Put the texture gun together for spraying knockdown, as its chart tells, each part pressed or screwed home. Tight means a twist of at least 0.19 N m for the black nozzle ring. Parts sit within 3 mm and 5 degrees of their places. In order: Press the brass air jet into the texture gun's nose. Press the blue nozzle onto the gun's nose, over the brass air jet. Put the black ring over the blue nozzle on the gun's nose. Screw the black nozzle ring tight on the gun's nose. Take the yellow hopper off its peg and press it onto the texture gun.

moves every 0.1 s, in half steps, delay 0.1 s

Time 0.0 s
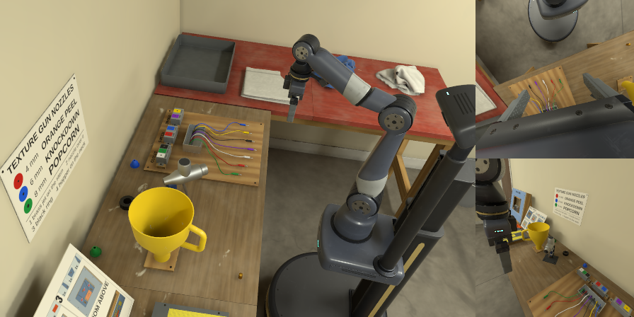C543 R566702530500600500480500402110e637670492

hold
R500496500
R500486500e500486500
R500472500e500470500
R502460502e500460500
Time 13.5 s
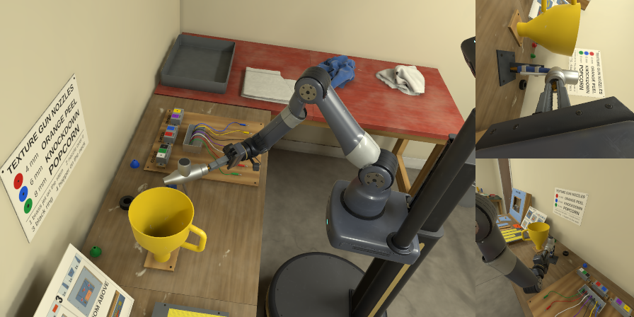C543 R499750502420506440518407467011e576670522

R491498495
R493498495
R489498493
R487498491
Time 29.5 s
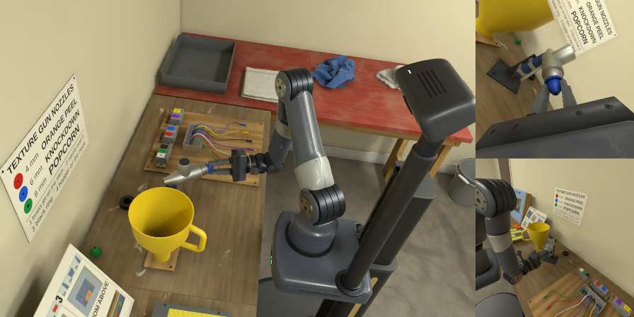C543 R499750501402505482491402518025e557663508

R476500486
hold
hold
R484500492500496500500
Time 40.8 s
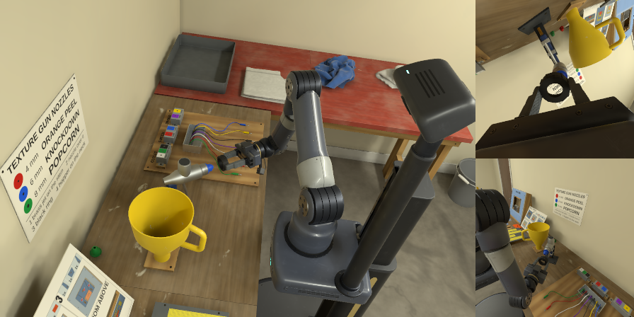C543 R510752510413504451547480414053e567669517

R488494486
R492498492500500500500
hold
hold
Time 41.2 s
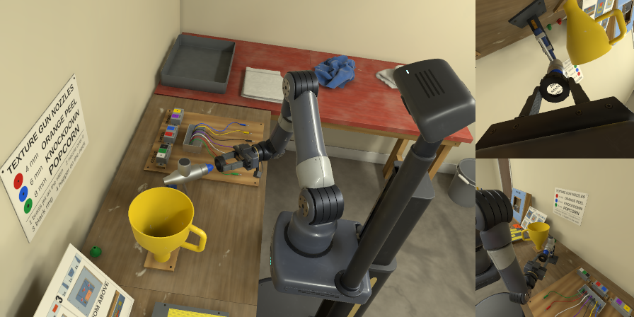C543 R508750507412500452547480414053e565669516

hold
hold
hold
R498500498
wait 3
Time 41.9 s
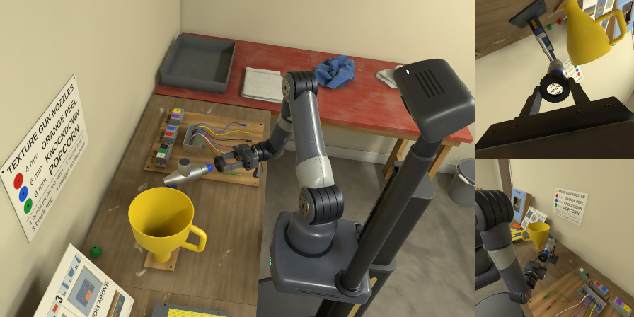C543 R508750507412500452547480414053e565669516

R498500496
R494498494
R492498492
R492498490
R492498490
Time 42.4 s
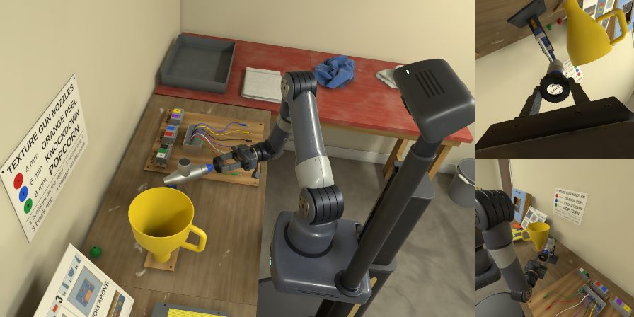C543 R506750506412500452547480414053e564668516

R492498492
R492498492500498500500
R490498492
R490498494
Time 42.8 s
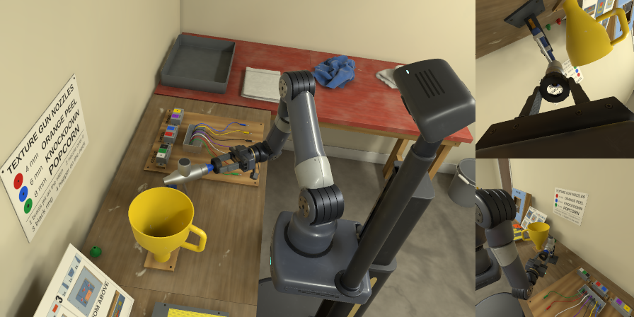C543 R504750504413500451548480415053e562668515

R492500494
R492500494
R492500494
R492500494
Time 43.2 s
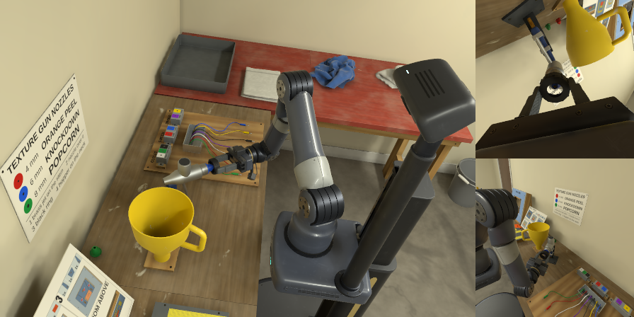C543 R502750503413500451548480415053e560668514

R492498494
R492498494
R492500494
R492500494
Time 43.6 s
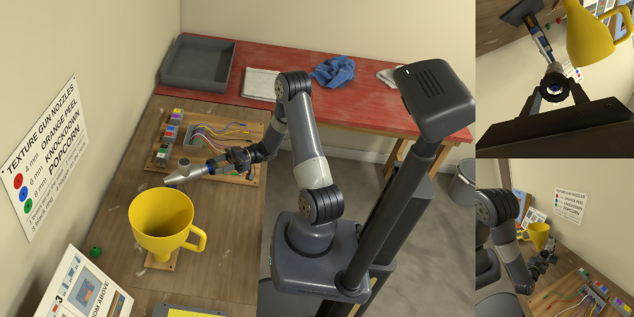C543 R500750502413500451548480414053e558668514

R492500494
R490498492
R490498492
R492498494
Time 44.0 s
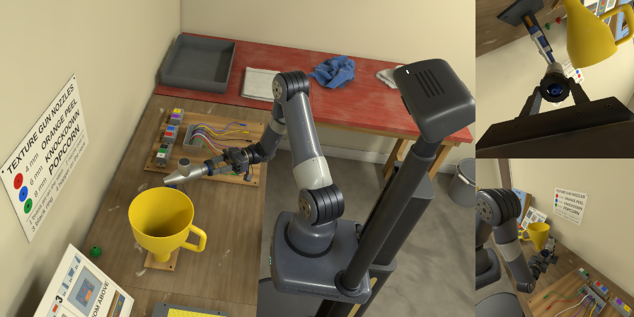C543 R498750501413500451548480415053e557668513

R492500496
R492500494
R492500494
R494498496
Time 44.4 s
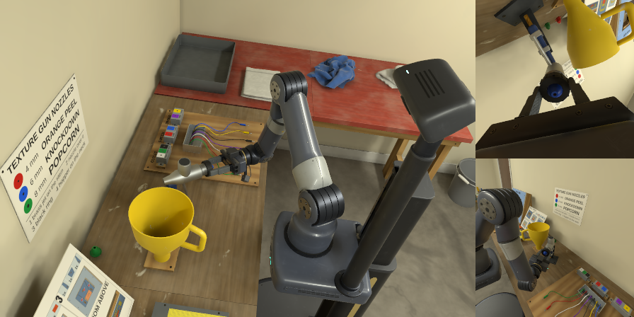C543 R496750500413500451548480414053e555668512

R496500496
hold
hold
R496500496462500478500
R496500496420500456500
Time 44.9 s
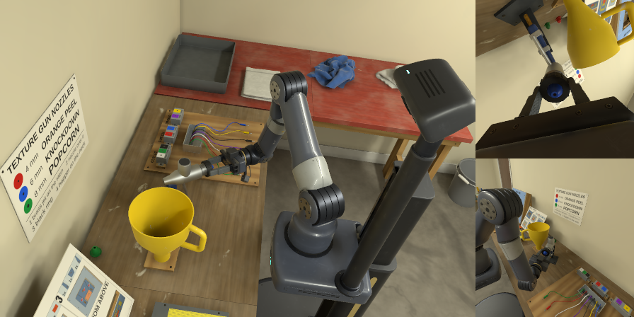C543 R496750500413500451547476415053e555668512

R496500496404500447500
R496500496402500445500
R496500496402500445500
R494500496402500445500
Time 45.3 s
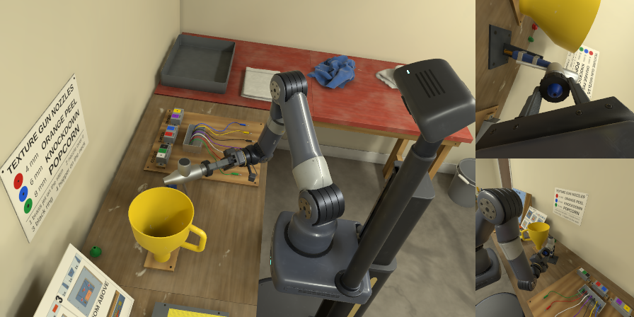C543 R496750500413500451525414456053e555668512

R494500496402500447500
R494500496400500445500
R494500496402500447500
R494500496402500447500
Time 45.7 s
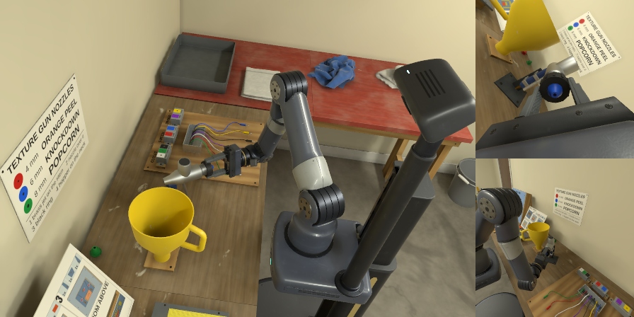C543 R496750500413500451485405526053e555668512

R494500496402500447500
R494502496400500445500
R494502496400500447500
R496502496402500447500
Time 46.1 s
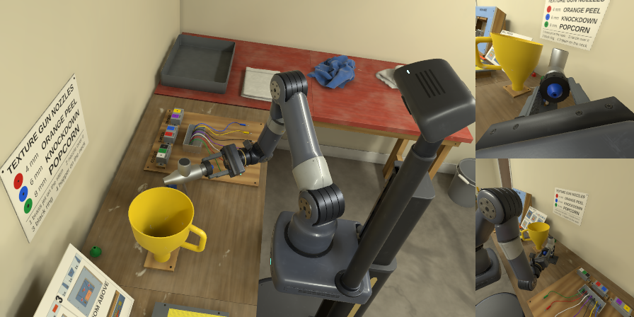C543 R496750500413500451456457579053e555668512

R496502496402500445500
R496502496402500445500
R496502496402500447500
R496502494402500445500
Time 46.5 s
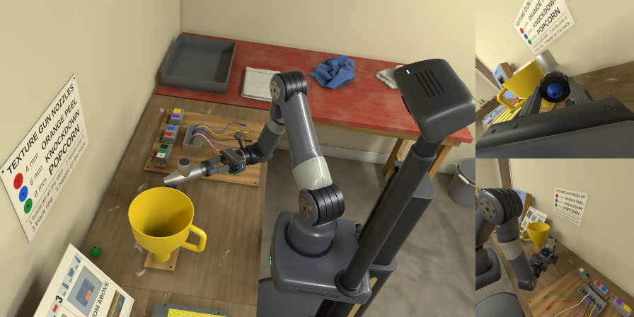C543 R496750500413500451455538581053e555668512

R496502494402500445500
R496502494402500447500
R496502494402500447500
R496502494402500447500
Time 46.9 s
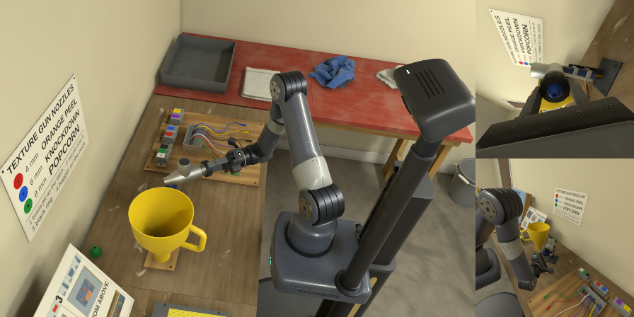C543 R496750500413500451483594530053e555668512

R496500494402500447500
R496500494408500451500
R496500494442500468500
R496500494478500488500
